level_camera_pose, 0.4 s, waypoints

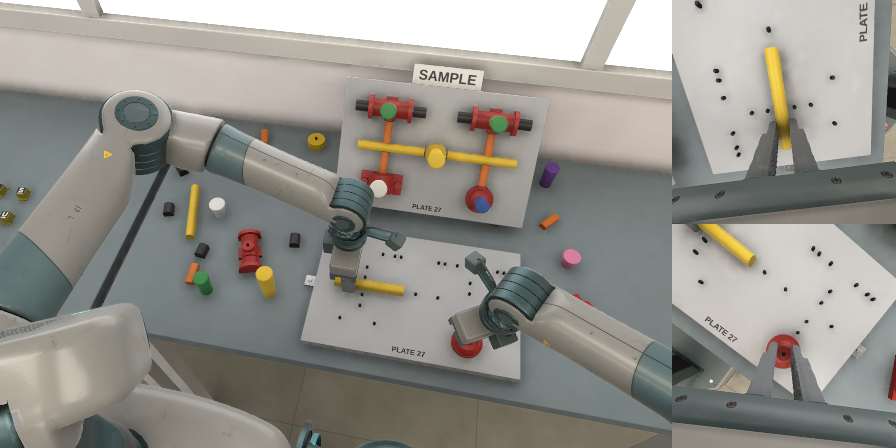R 222 909 369, -7 98 20, 95 0 32, 21. L 4 933 496, 0 100 0, -19 0 -98, 17. Base. Camera 964, -2 83 56, 100 2 0
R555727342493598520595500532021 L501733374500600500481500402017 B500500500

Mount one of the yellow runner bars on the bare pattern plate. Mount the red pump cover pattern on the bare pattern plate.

R555728342493598520595500532036 L501734374501600500480500402032
